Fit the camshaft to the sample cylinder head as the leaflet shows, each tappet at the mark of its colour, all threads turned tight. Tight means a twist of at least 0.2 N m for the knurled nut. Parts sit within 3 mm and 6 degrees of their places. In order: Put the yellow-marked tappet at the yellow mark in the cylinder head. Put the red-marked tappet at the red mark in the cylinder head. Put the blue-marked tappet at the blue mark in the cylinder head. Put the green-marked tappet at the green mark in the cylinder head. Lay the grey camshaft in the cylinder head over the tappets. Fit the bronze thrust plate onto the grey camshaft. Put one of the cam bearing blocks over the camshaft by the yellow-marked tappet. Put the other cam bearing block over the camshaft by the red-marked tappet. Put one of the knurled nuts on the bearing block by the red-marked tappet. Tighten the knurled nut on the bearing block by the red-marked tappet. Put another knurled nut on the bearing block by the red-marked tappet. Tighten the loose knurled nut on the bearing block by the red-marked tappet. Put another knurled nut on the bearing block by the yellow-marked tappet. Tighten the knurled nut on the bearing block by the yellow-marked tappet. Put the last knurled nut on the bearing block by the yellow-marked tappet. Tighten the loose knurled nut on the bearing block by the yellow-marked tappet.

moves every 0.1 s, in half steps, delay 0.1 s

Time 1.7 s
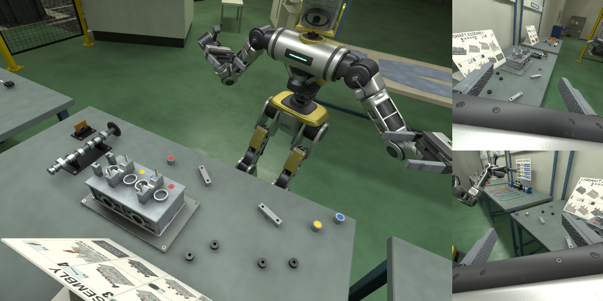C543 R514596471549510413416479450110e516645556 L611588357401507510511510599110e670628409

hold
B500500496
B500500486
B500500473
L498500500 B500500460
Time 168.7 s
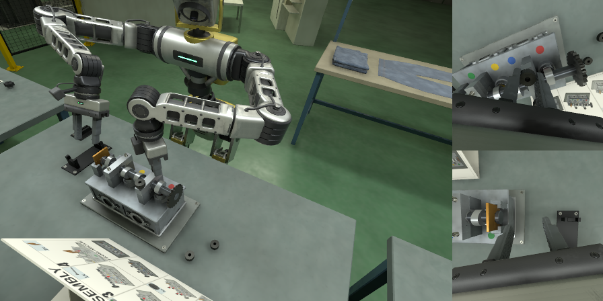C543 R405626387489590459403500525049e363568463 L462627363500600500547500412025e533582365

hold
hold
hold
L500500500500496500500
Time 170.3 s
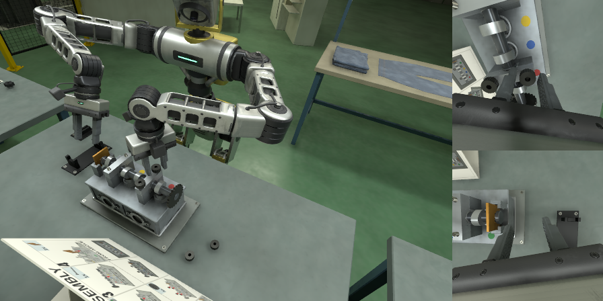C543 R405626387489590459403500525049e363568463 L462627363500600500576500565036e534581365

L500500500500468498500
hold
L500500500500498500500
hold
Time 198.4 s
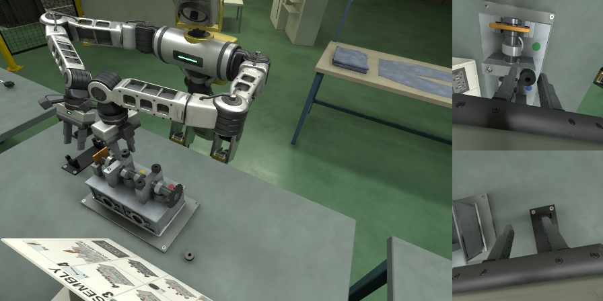C543 R387641396481590462410500544049e358576476 L437627376500600500544500590036e508580368

L500500500500386500500
L500500500500386500500
L500500500500384498500
L500500500500384498500
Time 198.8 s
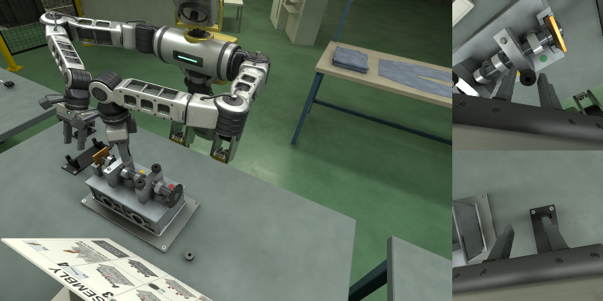C543 R387641396481590462410500544049e358576476 L437627376500600500459500591036e509580368

L500500500500386500500
L500500500500386500500
L500500500500386498500
L500500500500384498500
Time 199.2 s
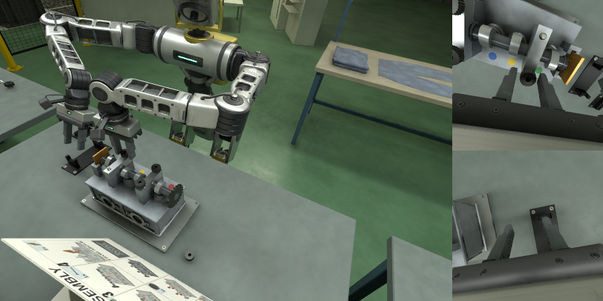C543 R387641396481590462410500544049e358576476 L437627376499600500404499526036e509580368

L500500500500384498500
L500500500500390498500
L500500500500408500500
L500500500500430500464
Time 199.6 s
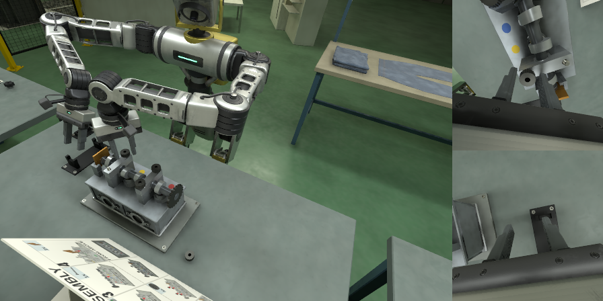C543 R387641396481590462410500544049e358576476 L437627376500600500418500443036e509579368

L500500500500462500500
hold
hold
L500500500500500500500
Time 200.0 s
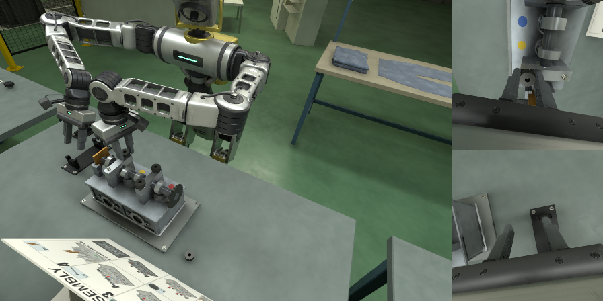C543 R387641396481590462410500544049e358576476 L437627376500600500441500420025e509579368

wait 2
L500500500500542500500
L500500500500584500500
L500500500500604500500
L500500500500612500500
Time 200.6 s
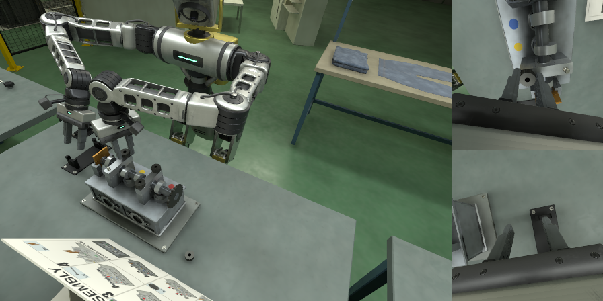C543 R387641396481590462410500544049e358576476 L437627376500600500419500442025e509579368

L500500500500614502500
L500500500500614502500
L500500500500616502500
L500500500500616502500
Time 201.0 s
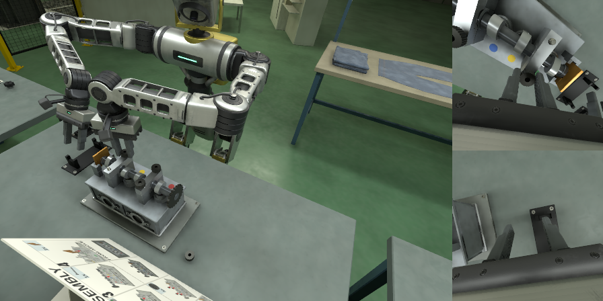C543 R387641396481590462410500544049e358576476 L437627376500600500403500524025e509580368

L502500500500614502500
L502500500500614502500
L502500500502616500500
L502500500502616500500
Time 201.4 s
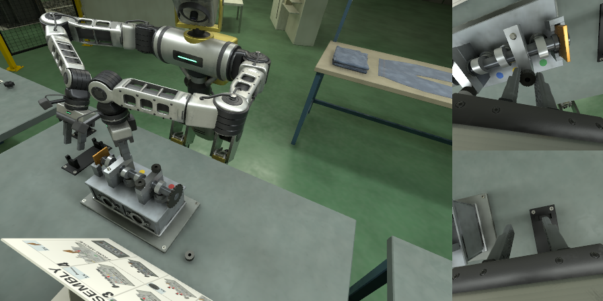C543 R386641396481591462410500544049e358576476 L437627376500600500457500590025e509580368

L502500500500614500500
L502500500500614500500
L502500500502614500500
L502500499502616500500
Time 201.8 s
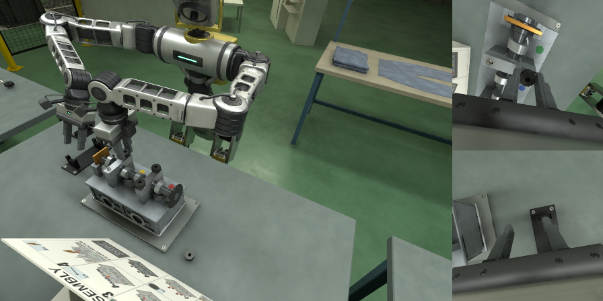C543 R387641396481591462410500544049e358576476 L437627376500600500542500591025e508580369

L502500499500616500500
L502500499500614500500
L502500499500614502500
L500500498500614502500
